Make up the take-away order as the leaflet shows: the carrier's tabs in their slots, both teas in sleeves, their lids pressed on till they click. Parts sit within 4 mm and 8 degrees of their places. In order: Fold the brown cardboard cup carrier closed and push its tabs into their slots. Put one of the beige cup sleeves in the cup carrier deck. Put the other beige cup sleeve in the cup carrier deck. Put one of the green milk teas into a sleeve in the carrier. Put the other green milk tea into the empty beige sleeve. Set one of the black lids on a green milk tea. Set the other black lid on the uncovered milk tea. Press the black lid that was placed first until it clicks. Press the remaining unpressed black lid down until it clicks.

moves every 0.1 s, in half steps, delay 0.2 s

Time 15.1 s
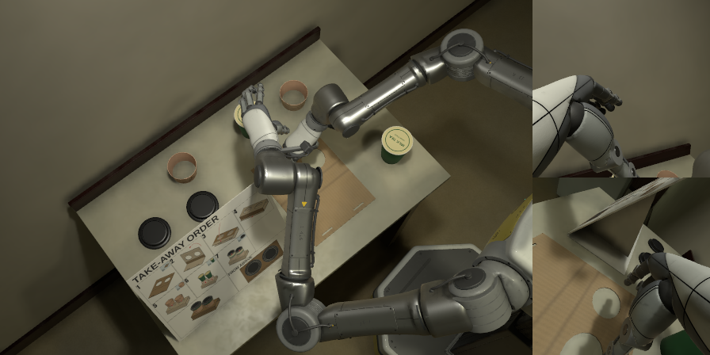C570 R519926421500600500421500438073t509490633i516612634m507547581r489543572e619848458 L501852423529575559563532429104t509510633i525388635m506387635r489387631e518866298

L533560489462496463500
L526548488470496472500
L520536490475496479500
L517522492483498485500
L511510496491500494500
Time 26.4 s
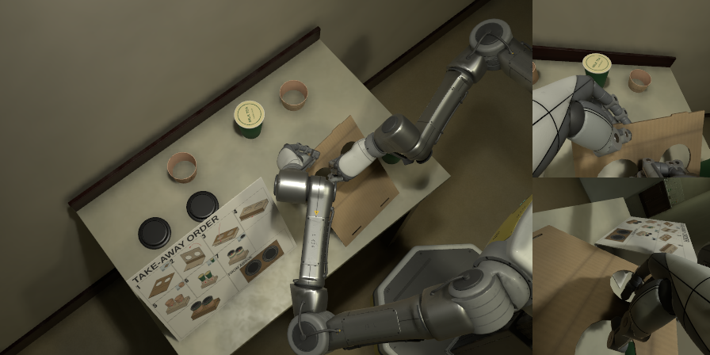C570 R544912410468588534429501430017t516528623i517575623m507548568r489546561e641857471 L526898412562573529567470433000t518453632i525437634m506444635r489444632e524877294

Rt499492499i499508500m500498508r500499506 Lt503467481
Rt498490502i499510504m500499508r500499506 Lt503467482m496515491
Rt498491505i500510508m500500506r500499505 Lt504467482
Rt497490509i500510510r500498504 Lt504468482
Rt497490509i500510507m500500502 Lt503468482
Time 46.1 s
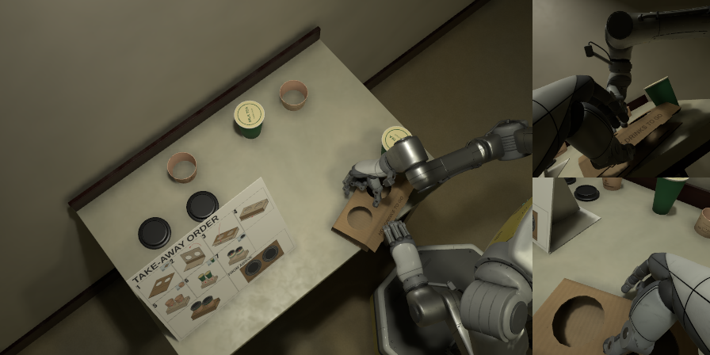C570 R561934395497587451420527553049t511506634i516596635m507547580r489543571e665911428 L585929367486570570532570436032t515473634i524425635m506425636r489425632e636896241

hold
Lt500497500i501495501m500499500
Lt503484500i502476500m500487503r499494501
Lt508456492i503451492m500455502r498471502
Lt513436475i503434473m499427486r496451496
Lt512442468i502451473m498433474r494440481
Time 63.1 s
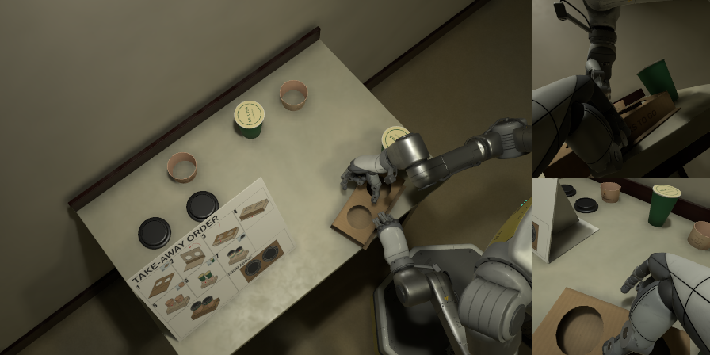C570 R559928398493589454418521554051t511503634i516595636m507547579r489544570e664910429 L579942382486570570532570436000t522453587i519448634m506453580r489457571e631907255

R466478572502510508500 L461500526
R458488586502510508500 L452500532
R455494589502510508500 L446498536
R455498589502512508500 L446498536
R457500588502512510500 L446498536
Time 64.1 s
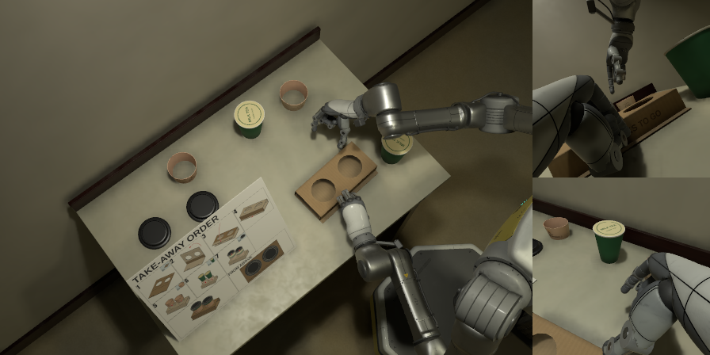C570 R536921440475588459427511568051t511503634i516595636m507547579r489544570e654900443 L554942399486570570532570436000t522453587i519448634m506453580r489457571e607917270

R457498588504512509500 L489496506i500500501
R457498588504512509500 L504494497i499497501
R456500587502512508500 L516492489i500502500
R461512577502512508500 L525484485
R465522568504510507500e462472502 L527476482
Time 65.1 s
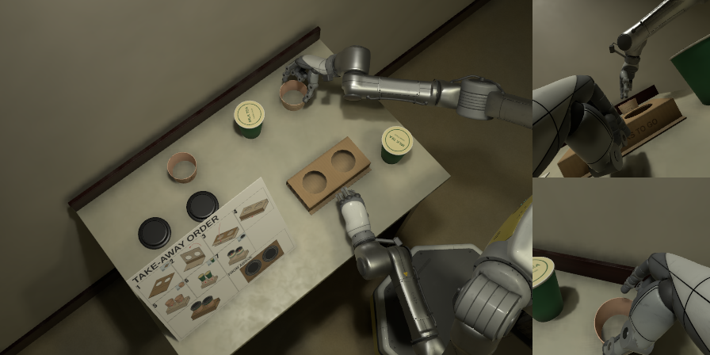C570 R516928480458584467439501579051t511503634i516595636m507547579r489544570e637886447 L554938399486570570532570436000t522453587i519448634m506453580r489457571e605917270

hold
R502500500
hold
Ri500501500
Rt499497501i502505501m499500512
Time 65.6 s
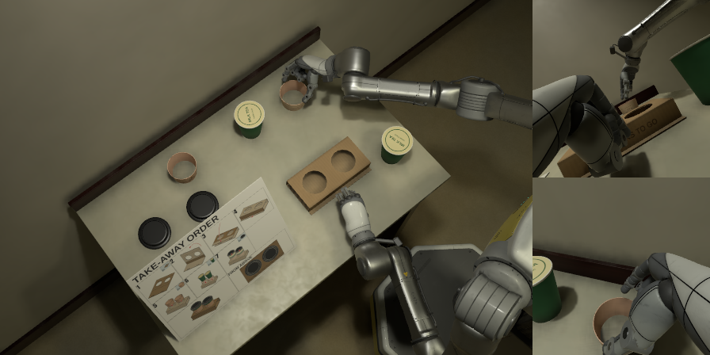C570 R515928480457584467440500580051t511503634i516595636m507547579r489544570e637886447 L554938399486570570532570436000t522453587i519449634m506453580r489457571e605917270

Rt499492500i505512500m498509534
Rt499491500i506511500m499538551r500500501
Rt499491499i507511499m500561541
Rt499494499m502554519r500500501
Rm502529502
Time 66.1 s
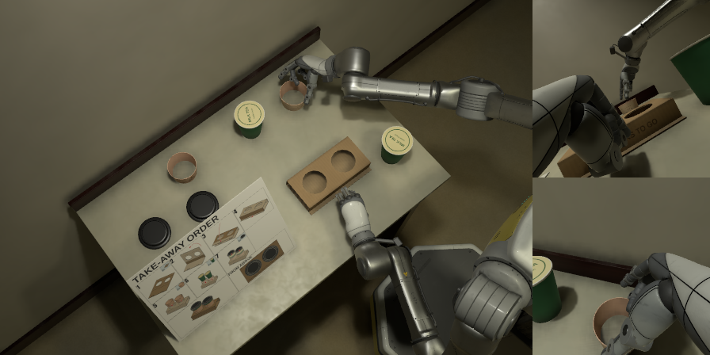C570 R515928480457584468440500580078t509494634i522608636m505570627r489544570e637886447 L554938399486570570532570436000t522453587i519449634m506453580r489457571e605917270

hold
hold
R502512500t501505501i500499500m500497500 L500472498
R502528500t501509501i500495500m500493500 L494442499
R502532500t502511500i500493499m500490500 L477422499498502498500
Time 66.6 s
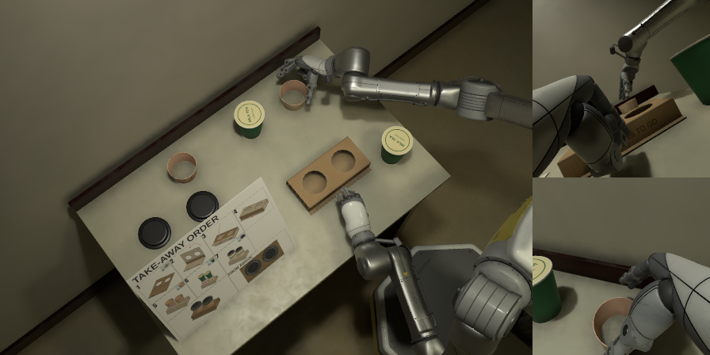C570 R515928480457584468440500580103t509490633i526610636m507612635r489544571e637886447 L554937399486570570532570436000t522453587i519449634m506453580r489457571e605917270

R502528500t502509500i500496498m500490500 L463408499497504496500
R502524498t500503500i500497498m500495500 L457402499495504497500
R502522498t500501500i500503499m500496500 L457400499496504499500
Rt500505500i500500501m500499500 L459400498495504497500
R504502499t500508500i500498500m500498500r500500497 L458404496493506495500
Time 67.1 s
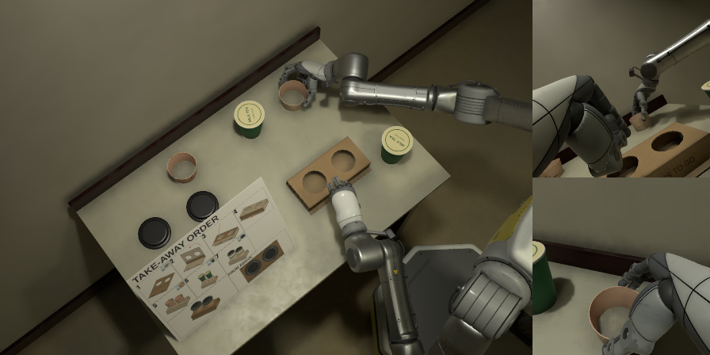C570 R515937480457584467439500580082t511502634i525601635m507600635r489544571e635887444 L545914399489572568532567433000t522453587i519449634m506453580r489457571e588914267

Rt500507500m500498500 L462426492486512491500
Rt500506500i500497500m500495500r500500497 L467452488479518486500
Rt500506501i500496501m500494500r500500497 L473472487476520482500
Rt500506500r500500497 L477484486476522482500
Rt500507500i500497500r500501497 L479490486476522482500
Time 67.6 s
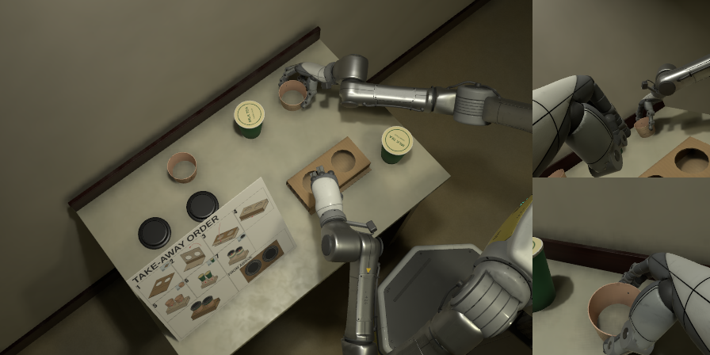C570 R515938480457584468440500580077t511506634i525600635m507599635r489544567e635888444 L535896396503581558529555422000t522453587i519449634m506453580r489457571e554897265

Rt500507500 L481490486476522482500
Rt500507500r500501498 L483494485474522483500
Rt500506500 L481496486474520483500
Rt499505500i500499500m500498500 L482498483476520482500
Rt499503500r500500501 L483500479476520482500
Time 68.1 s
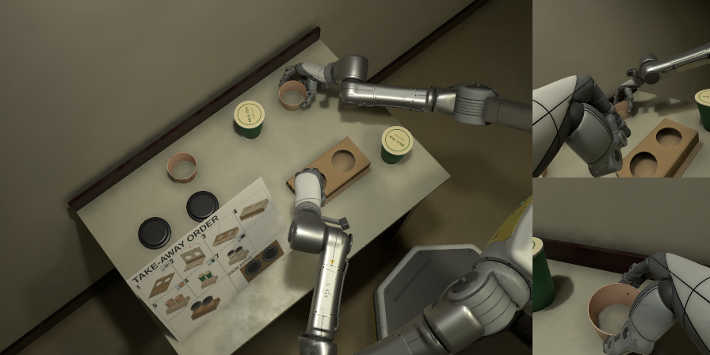C570 R515938480457584468440500580075t511506634i525599636m507598635r489545563e635888444 L530894392527590534519530406000t522453587i519449634m506453580r489457571e527863262

Rt499502500i500500501m500499500r500500502 L486500472474522483500
Rt499502500r500499503 L488502464476522482500
Rt499502500i500500499m500499500 L495506448481518486500
Rt499505500i500498500m500497500 L501510436485512489500
R504496499t499506500i500498500m500496500r500501499 L506512440491508494500
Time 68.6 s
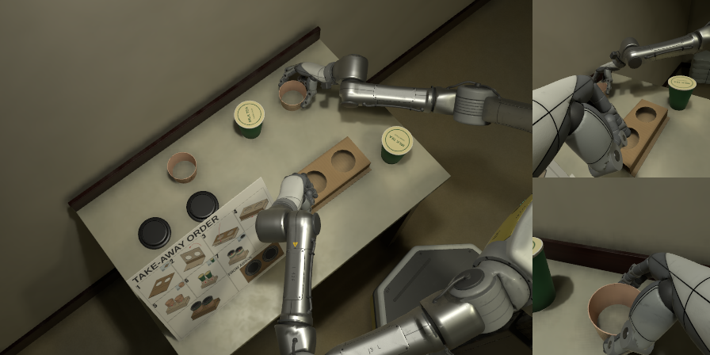C570 R515938480457584468440500580076t511506634i526599636m507598635r489544566e635888444 L525895382546589507503507400000t522453587i519449634m506453580r489457571e518844267

Rt499506500i500497500m500497500r500501498 L506510450493504497500
Rt499504500i500498500 L505506473
Rt499503500i500499500m500498500r500499500
Rt499503500r500499501 L502500502500502498500
Rt499502500m500499500r500500502
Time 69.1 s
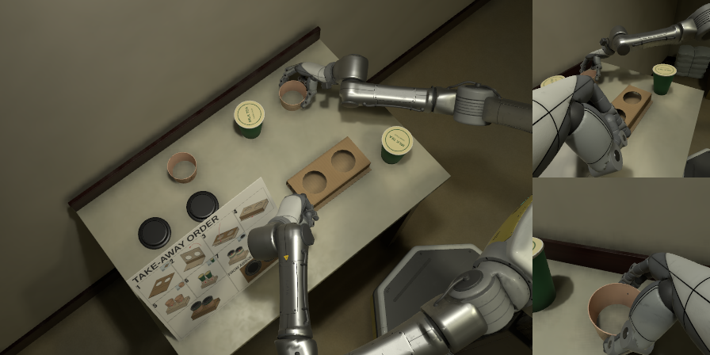C570 R515938480457584468440500580075t511507634i526599636m507598635r489545564e635888444 L526898370550587499498500400000t522453587i519449634m506453580r489457571e520840261

Rt499502500i501500500r500500502 L504498501500500500500
Rt499502500r500500502
Rt499502500i500501500r500499502 L504498499
Rt499502500i499500500
Rt499501500r500500501
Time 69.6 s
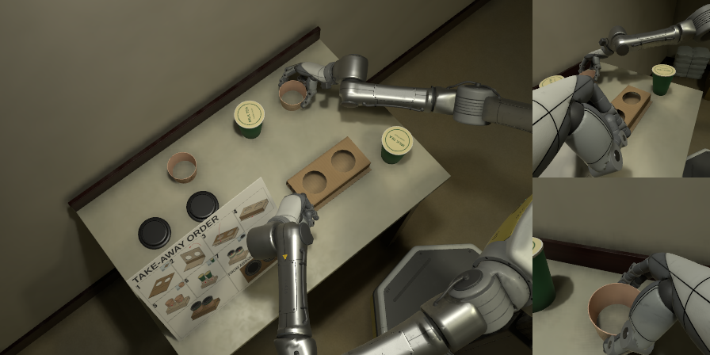C570 R515938480457584468440500580076t511506634i526599635m507598636r489544567e635888444 L526898370550586499498500400000t522453587i519449634m506453580r489457571e520840261

Rt499501500r500500501
Rt499502500
Rt499504500i500498500m500497500r500500499
Rt499506500i500497500m500496499r500501498
Rt499506500r500501497
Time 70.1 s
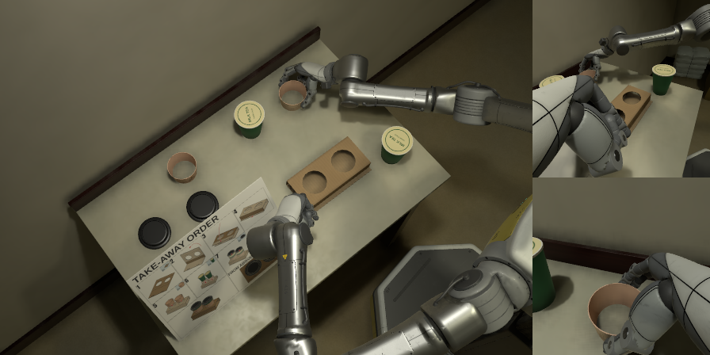C570 R515938480457584468440500580076t511506634i525599635m507598636r489544569e635888444 L526898370550586499498500400000t522453587i519449634m506453580r489457571e520840261

Rt499505500i500499500m500498500
R504486499t499503500m500499500
R505464497t499503500i500501500r500500501
R506442491t499502500
R507426482t499502500r500499502
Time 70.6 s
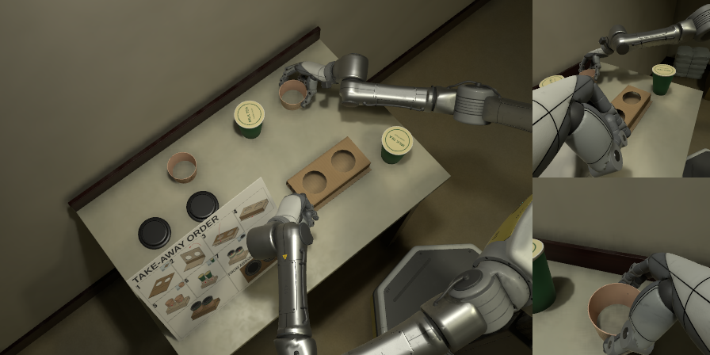C570 R515936480457584468440500580075t511506634i526598635m507598635r489545566e636888444 L526898370550586499498500400000t522453587i519449634m506453580r489457571e520840261

R508424468t499502500m500499500
R512430451500498500500t499502500e512502508
R517448433500496500500t499502500r500500501
R518472419t499501500
R520492410498496500500t499501500r500500501
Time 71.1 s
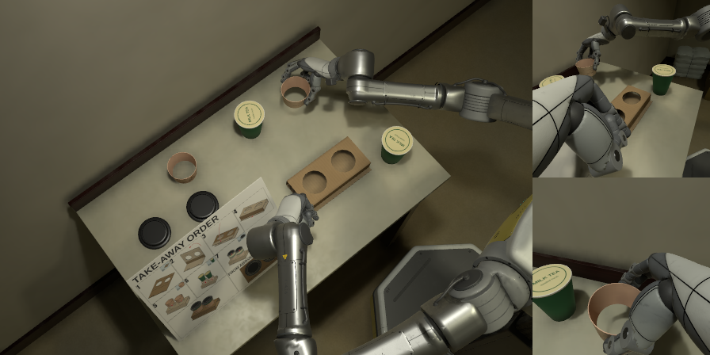C570 R518917469457585468439499579076t511506634i526599635m507598635r489544568e641890446 L526898370550586499498500400000t522453587i519449634m506453580r489457571e520840261

R520498408498494500500t499502500
R520498408t499502500i500499500m500498500e513520485
R520500408500496498500t499503500e512510498
R520502410500496498500t499503500r500500499e509514486
R520500408498494500500t499503500e507512486
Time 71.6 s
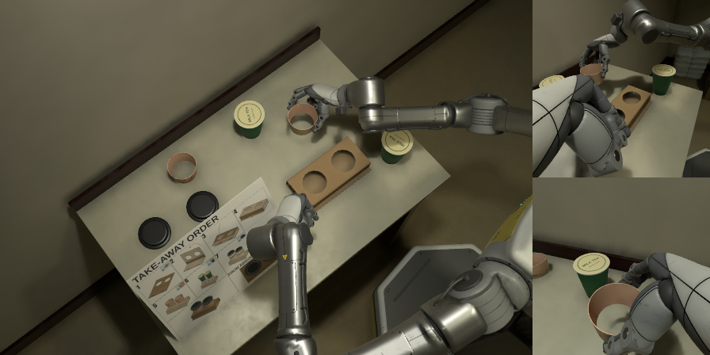C570 R522915447458584467437499578076t511506634i526599635m507598635r489544569e645897441 L526898370550586499498500400000t522453587i519449634m506453580r489457571e520840261

R520498408t499503500e505506495
R522500410498496498500t499502500e502508489
R519502414t499502500m500499500e497502495
R518508419500496500500t499502500r500500501e496498499
R515514434500496500500t499502500e497494507
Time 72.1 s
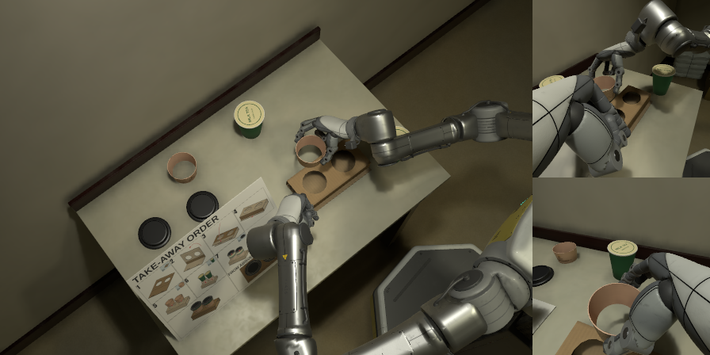C570 R527916422459584465435500576076t511506634i526599635m507598635r489544568e648900437 L526898370550586499498500400000t522453587i519449634m506453580r489457571e520841261

R513516452t499502500e497496505
R509512474t499502500e498500500
R506506491t499502500
Rt499502500
R502498500500498500500t499502500
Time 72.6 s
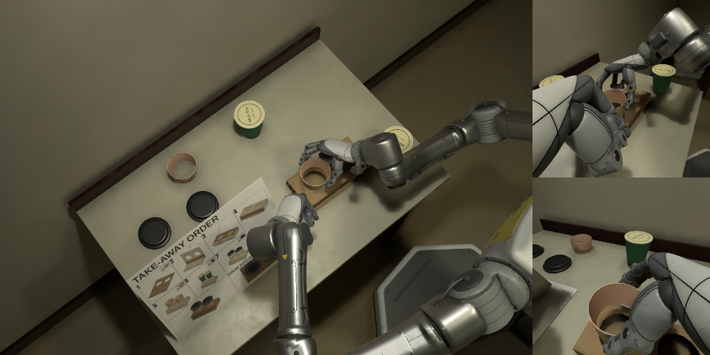C570 R530919409460584465434500575076t511506634i526599635m507598635r489544569e648900437 L526898370550586499498500400000t522453587i519449634m506453580r489457571e520841261

R502498500t499502500
Rt499502500
R504506501t499502500
R505518503
R505526503
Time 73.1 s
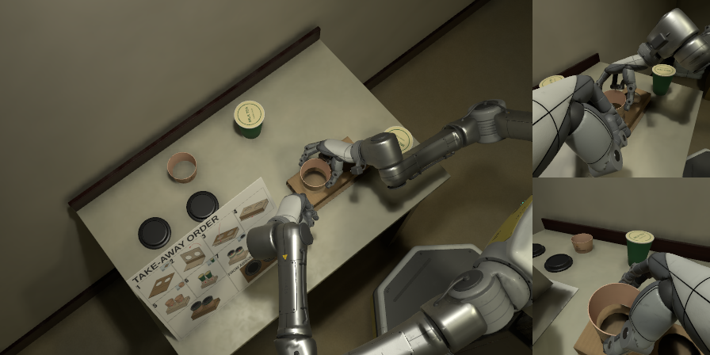C570 R530920409460584464433500574076t511506634i526599635m507598635r489544569e648900437 L526898370550586499498500400000t522453587i519449634m506453580r489457571e520841261

R502524500
R502520500
R504516499
R504510499
hold
